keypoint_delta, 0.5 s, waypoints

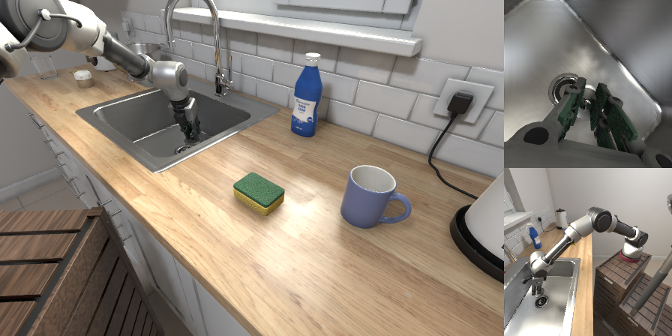R -222 471 854, 6 94 33, 98 1 -21, 19. Camera 1297, 0 60 80, 100 0 0

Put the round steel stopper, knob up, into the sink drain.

R464549511516499496480499506
